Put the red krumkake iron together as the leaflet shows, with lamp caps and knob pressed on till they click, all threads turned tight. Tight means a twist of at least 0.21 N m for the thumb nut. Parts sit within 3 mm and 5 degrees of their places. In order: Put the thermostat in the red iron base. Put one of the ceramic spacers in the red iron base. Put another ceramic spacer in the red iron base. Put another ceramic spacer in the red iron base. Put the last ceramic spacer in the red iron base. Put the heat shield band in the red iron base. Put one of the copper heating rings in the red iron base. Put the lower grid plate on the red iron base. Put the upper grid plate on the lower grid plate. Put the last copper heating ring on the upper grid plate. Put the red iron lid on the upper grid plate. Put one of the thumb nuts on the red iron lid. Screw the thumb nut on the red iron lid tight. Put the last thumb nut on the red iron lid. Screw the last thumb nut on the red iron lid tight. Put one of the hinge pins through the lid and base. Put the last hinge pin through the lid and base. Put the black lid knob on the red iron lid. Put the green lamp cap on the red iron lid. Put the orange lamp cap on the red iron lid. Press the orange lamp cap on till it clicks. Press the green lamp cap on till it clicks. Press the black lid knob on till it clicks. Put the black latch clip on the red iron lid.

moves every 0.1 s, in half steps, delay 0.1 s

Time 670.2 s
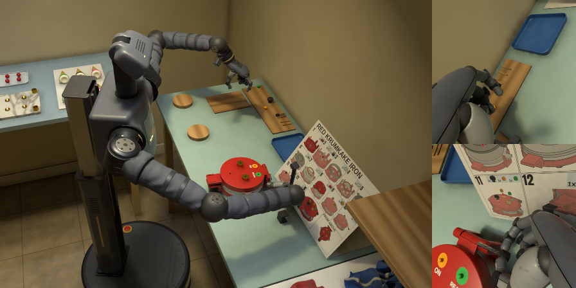C541 R561811550432544558573552545003t520533607i520558608m506545563r490543556l478542551e504763478 L533776663500600500402500522042t515493618i515414620m507457574r490460566l479461559e439743705

R496500512
R496500512
R496500512
R500500500
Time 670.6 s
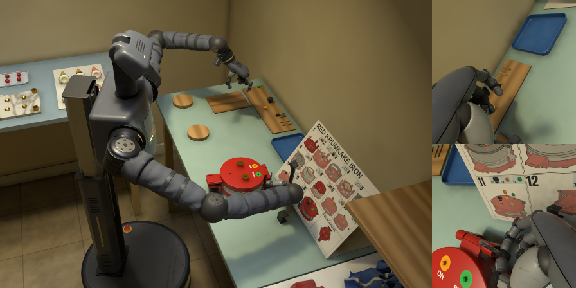C541 R560811552433544559573552544003t519533606i520558608m506545563r490543556l478542551e504763478 L533776662500600500402500522042t515493618i515414620m507457574r490460566l479461559e440743705

hold
hold
hold
hold
